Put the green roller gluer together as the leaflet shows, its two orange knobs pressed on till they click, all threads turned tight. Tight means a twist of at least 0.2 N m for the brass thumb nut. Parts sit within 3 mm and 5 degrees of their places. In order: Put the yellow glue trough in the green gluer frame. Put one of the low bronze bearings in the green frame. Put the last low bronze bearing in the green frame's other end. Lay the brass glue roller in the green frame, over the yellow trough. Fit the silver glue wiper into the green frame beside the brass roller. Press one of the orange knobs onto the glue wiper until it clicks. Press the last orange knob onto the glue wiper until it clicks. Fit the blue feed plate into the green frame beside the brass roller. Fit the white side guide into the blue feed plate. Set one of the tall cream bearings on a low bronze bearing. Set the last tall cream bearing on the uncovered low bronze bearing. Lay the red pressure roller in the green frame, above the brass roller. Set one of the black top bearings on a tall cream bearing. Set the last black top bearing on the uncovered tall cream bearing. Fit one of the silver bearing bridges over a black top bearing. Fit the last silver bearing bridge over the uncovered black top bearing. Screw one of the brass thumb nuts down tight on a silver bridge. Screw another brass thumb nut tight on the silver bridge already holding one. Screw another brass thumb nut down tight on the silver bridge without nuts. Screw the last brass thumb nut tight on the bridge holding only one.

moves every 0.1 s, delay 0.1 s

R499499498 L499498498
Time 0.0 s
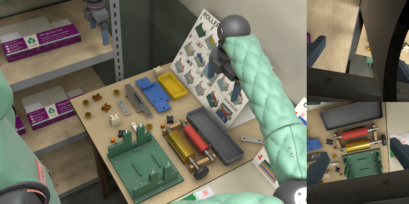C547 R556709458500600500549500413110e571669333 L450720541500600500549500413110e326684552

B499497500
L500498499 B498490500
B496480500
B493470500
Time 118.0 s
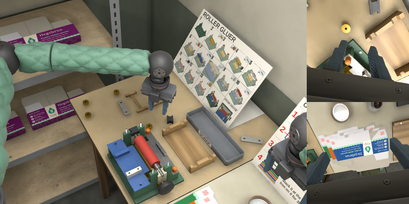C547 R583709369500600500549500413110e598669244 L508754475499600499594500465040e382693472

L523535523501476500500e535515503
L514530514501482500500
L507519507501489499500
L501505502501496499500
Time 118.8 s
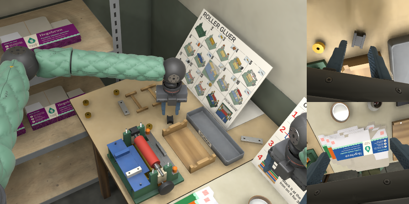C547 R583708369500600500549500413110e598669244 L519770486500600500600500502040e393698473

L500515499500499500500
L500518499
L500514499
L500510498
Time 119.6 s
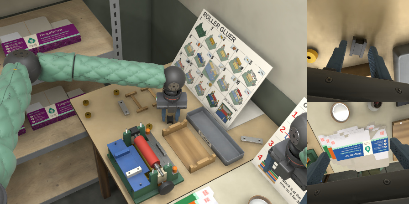C547 R583708369500600500549500413110e598669244 L519779486500600500600500503040e395701473

hold
hold
hold
hold
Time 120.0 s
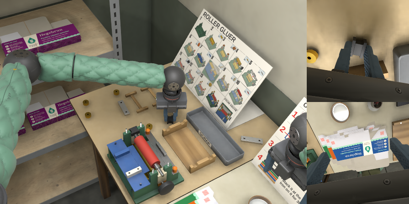C547 R583709369500600500549500413110e598669244 L519779486500600500600500503024e394701473

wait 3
L500486498500502500500
L499474495500504500500
L497464482500510500500
L494462468500516500500
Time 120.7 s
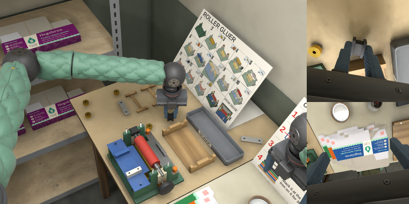C547 R583709369500600500549500413110e598669244 L519772484500600500600500498024e394700473

L493463457501519500500e498489501
L493466451500520500500
L493471448500520501500
L492473447499519501500
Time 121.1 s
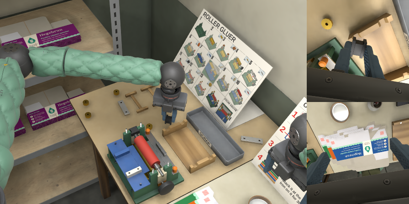C547 R583708369500600500549500413110e598670244 L516758466500600501596500471024e390696473

L491477447499518501500
L491478444499519500500
L491479443500520500500
L491480443500520500500
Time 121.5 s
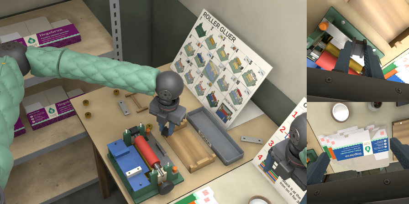C547 R583709369500600500549500413110e598670244 L513749444500600501584500446024e389694473

L491483442499521501500e516496502
L492486443499521501500
L493494447499523500500
L493503453500524500500
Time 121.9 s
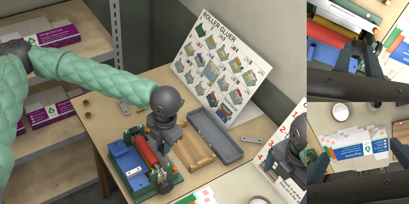C547 R583708369500600500549500413110e598669244 L509743421500600500564500423024e394692473

L496513472500515500500
L498520488500506500500
L499515498
hold
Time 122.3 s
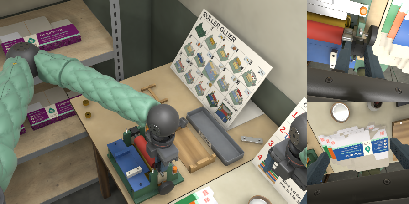C547 R583709369500600500549500413110e598669244 L508749412500600500549500413024e398695473

L499498499500500500500
hold
hold
L500500499
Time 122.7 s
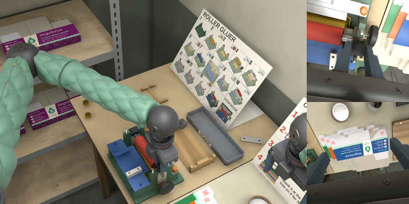C547 R583708369500600500549500413110e598669244 L508750412500600500549500413024e398695473

L500501499
L500503499
L500504499
L499505498
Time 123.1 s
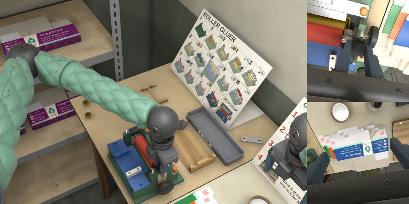C547 R583709369500600500549500413110e598669244 L508751412500600500549500413024e398696473

L499506498
L500507499
L500506499
L500503499
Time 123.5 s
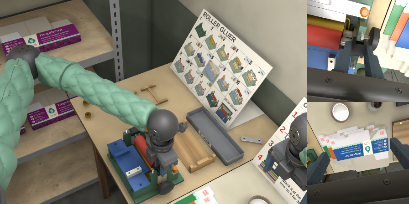C547 R583708369500600500549500413110e598669244 L508754412500600500549500413024e398697473

hold
hold
L499499498500500500510
hold
hold
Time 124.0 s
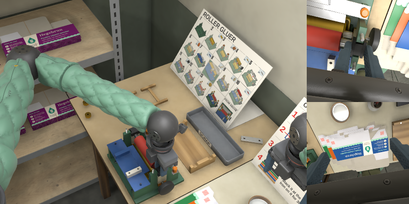C547 R583708369500600500549500413110e598669244 L508755412500600500549500413027e398697473

L500498499
hold
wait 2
L504487501500502500504e507494501
L510478505500505500500
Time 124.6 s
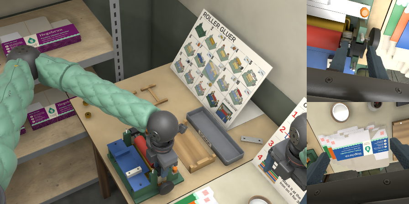C547 R583709369500600500549500413110e598669244 L508755412500600500548500412034e398697473

L525483513500508500500
L539496521500510500500
L547504526500511500500
L549506527501511500500
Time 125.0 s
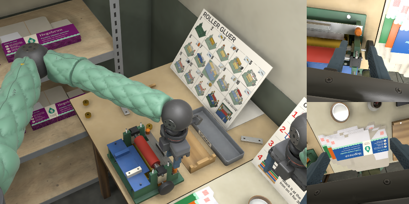C547 R583708369500600500549500413110e598669244 L520750419500600499537499407038e405695473

L548507526501510500500e540505497
L546508525501509499500e538505496
L546508526501509499500e539504495
L546509526501509499500
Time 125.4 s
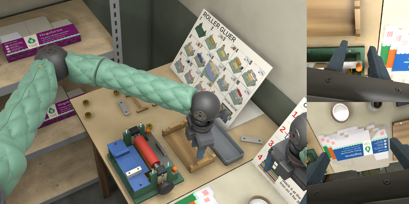C547 R583709369500600500549500413110e598669244 L541754430500600500524500403038e420697472

L547510526500509499500
L547511525500509500500
L546511525501509500500e546508488
L546511525501509499500e545505487
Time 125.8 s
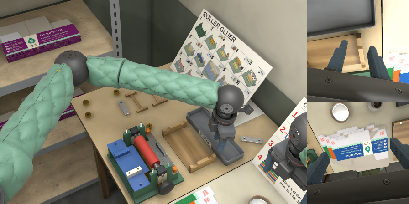C547 R583709369500600500549500413110e598669244 L561759442499600499510499401038e435700470

L546512526501509499500
L546513526501509499500
L546514525501510499500
L544515524501510499500e551510477
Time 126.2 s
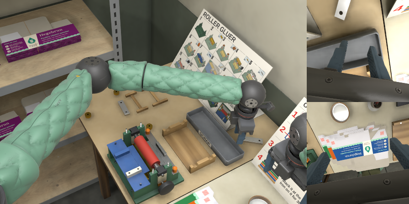C547 R583709369500600500549500413110e598669244 L580765453499600499497499400038e452701464

L536516520501510499500e545509478
L528515516501510499500e538509480
L515509508501506499500
L504502502
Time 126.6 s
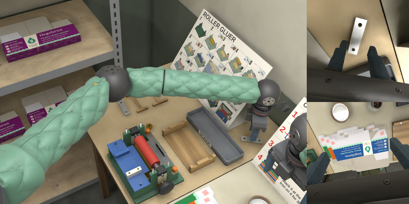C547 R583709369500600500549500413110e598669244 L595772461500600499483499401038e467704457

hold
hold
hold
hold
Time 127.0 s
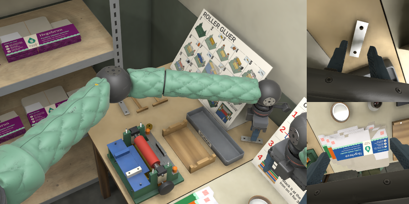C547 R582708369500600500549500413110e598669244 L595772462500600500482500402038e468704457

L501507499
L501515499500501500500
L500517498
L499514498
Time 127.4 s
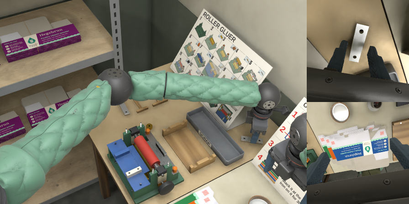C547 R583709369500600500549500413110e598669244 L595777461500600500482500402038e468706456

L499509498
L499505499
hold
hold
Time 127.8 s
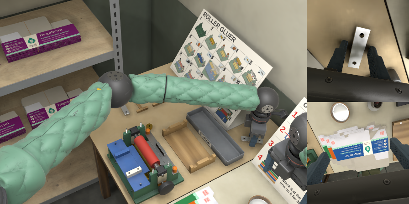C547 R583708369500600500549500413110e598669244 L595781461500600500482500402038e468708456

L500498499501500500462
hold
hold
hold
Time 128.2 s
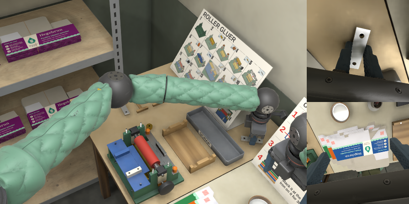C547 R583708369500600500549500413110e598669244 L595781461500600500482500402021e469709456

hold
hold
hold
L499497498
hold
L499497499
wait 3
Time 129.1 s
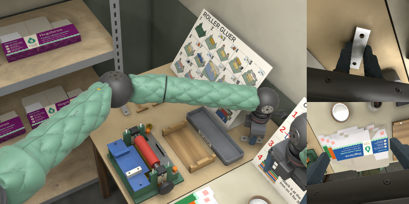C547 R583708369500600500549500413110e598669244 L595781462500600500482500402021e468708456

L498487498500499500500
L495476496500498500500e504491499
L484468490500494500500
L471468482500491500500
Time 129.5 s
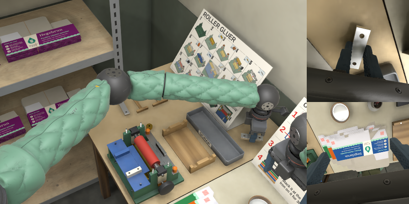C547 R583709369500600500549500413110e598669244 L594775461500600500484500401021e467706457

L461469478500490500500
L456472475499490500500
L455476473499490501500e468493513
L455478473499491501500
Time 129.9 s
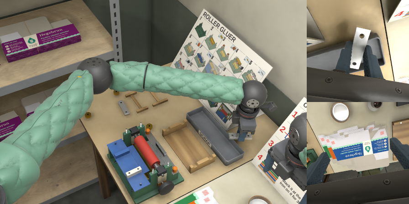C547 R582708369500600500549500413110e598669244 L578763452501600501498501400021e453702464

L455478472499491501500
L454479472499491501500
L454481473499491501500
L452482473500491501500e469496507
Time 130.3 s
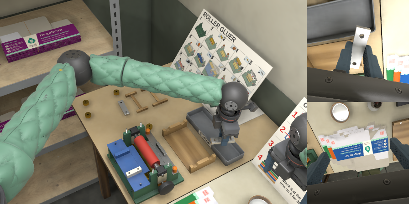C547 R583708369500600500549500413110e598669244 L559755441500600500511500401021e437698469

L453482472500491500500e470494506
L453482472499491500500e471493505
L453484472499491501500
L453485472499491501500
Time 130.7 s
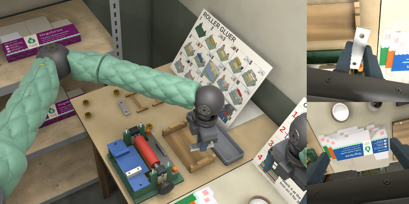C547 R583709369500600500549500413110e598669244 L539748430501600500524500403021e422695472

L453486472500491501500
L453488472500490501500
L452491471499489501500e472496501
L457496474499489500500
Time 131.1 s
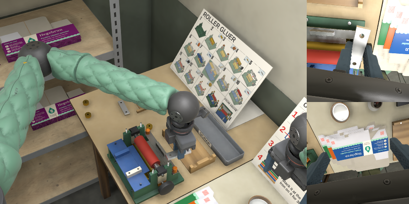C547 R583708369500600500549500413110e598669244 L520743419500600501537501407021e408694473

L468503481500491500500
L482511488500493501500
L493509494
hold
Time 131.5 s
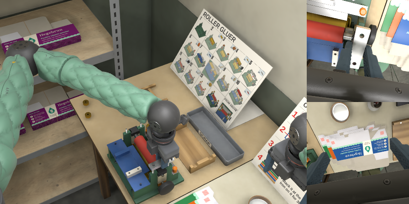C547 R583708369500600500549500413110e598669244 L508746412500600500548500413021e399693473

hold
hold
L499499498
L499500498
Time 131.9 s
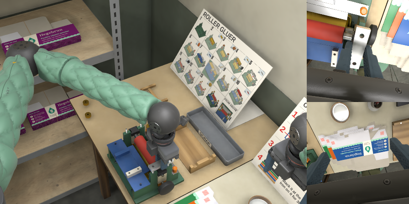C547 R583709369500600500549500413110e598669244 L508746412500600500549500413021e399694473

L499503499
L500505499
L500507499
L499509498
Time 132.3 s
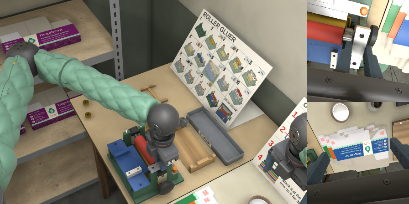C547 R583709369500600500549500413110e598669244 L508749412500600500549500413021e398694473

L499509499
L499508499
hold
L500500498
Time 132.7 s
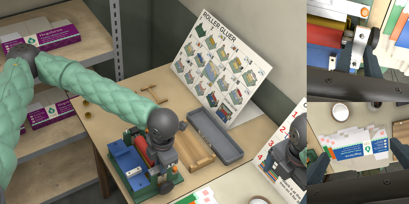C547 R583709369500600500549500413110e598669244 L508753412500600500549500413021e398696473

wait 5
L500499499
hold
hold
L499499499500500500510
hold
hold
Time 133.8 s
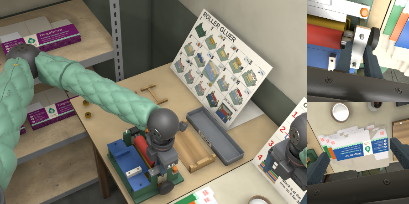C547 R583709369500600500549500413110e598669244 L508753412500600500549500413021e398696473

L500499498
hold
hold
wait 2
L498486501500496500500
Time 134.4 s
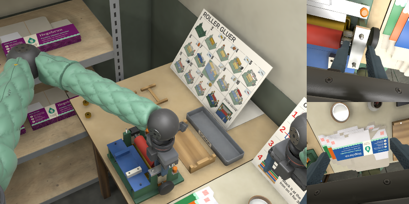C547 R583708369500600500549500413110e598669244 L508753412500600500549500413031e398696473

L496475506500492500507
L491475522500484500500
L485483537500478500500
L481489547500475500500e461492497
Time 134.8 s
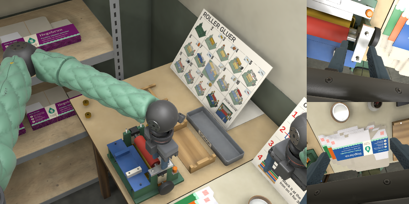C547 R583709369500600500549500413110e598669244 L507746416500600500559500419038e394694473

L479493548500477500500e464492495
L481496548500479500500
L481498547501480500500
L481501548501480500500
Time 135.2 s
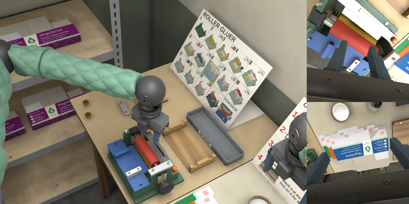C547 R582708369500600500549500413110e598669244 L499743436500600499582499443038e377690471

L481502547501481500500
L480504547500481500500
L480505548500480500500
L480507547501480500500
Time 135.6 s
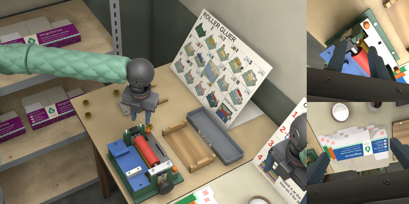C547 R583708369500600500549500413110e598669244 L490745457500600500595500469038e364690467

L481509547501481500500
L482511546501481500500
L482514546500480500500
L482518544500480500500
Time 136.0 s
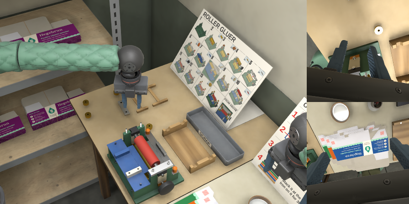C547 R583708369500600500549500413110e598669244 L482749477500600500600500497038e356689465

L482523542501480500500
L484529537501481500500
L486534532501482500500
L491534521501485500500
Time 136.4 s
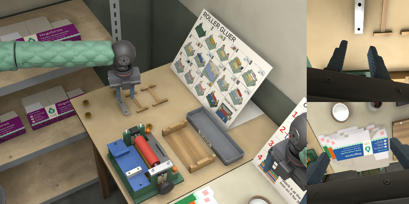C547 R583708369500600500549500413110e598669244 L475759495500600499597500526038e353690463

L495530511501489500500
L499516503501494500500
hold
L500498498
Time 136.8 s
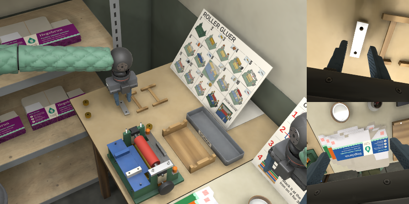C547 R583709369500600500549500413110e598669244 L473772502500600500591500542038e354692464

hold
L499499499
L500506499e509500505
L500514499
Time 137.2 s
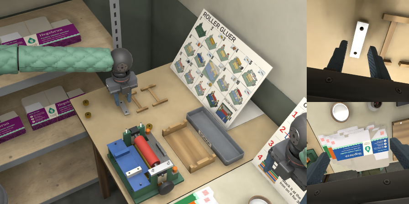C547 R583708369500600500549500413110e598669244 L473772502500600500591500542038e354692464

L500515499500501500500
L499516498
L499509499
L499504499
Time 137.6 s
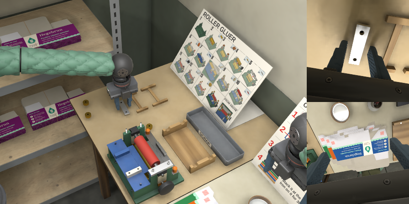C547 R583709369500600500549500413110e598669244 L473779502500600500591500541038e356692464

hold
L500499498
L500498498500500500462
hold
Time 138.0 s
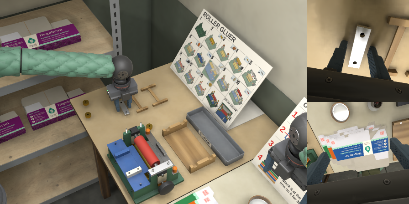C547 R583708369500600500549500413110e598669244 L473781502500600500591500541038e356692464

hold
hold
hold
hold
L500487498500503500500
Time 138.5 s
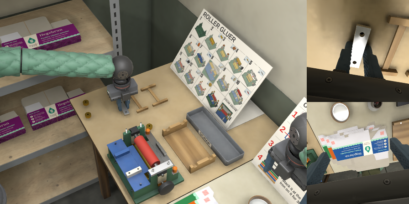C547 R583708369500600500549500413110e598669244 L473781502500600500591500541021e356692464

L501475495500508500500
L504464483500518499500
L506460469500528500500
L509460460500533500500
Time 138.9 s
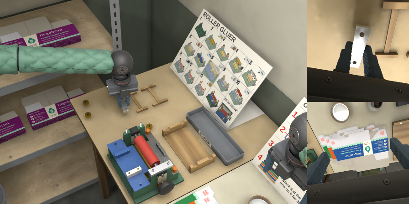C547 R583709369500600500549500413110e598669244 L474770497501600500597499523021e354691464

L511463457500534500500
L512464454500534500500
L512466452500534501500
L511468451499535501500
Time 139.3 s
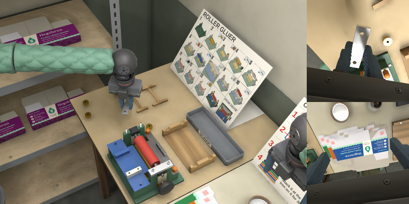C547 R583708369500600500549500413110e598669244 L479755479500600501597500475021e353689463

L512470449499536500500
L512475450499537500500
L512481452500538500500
L508495466500531500500
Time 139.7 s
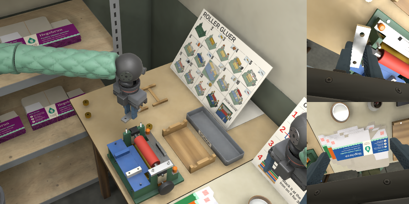C547 R583708369500600500549500413110e598669244 L483745459500600500571500429021e356689465

L504506479500522500500e514501505
L501508491499512500500
hold
L499499499500500500500
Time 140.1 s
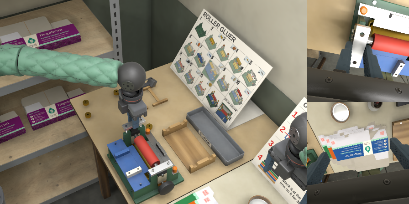C547 R583708369500600500549500413110e598669244 L485746452500600500548500412021e359689466

hold
L500498498
L500499498
L500500499
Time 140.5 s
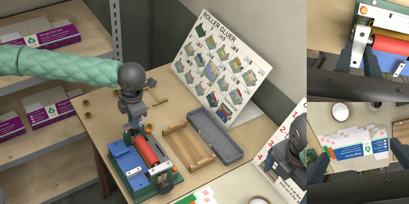C547 R583708369500600500549500413110e598669244 L485746452500600500549500413021e360689466

L499503499
L499505499
L499507498
L500508498
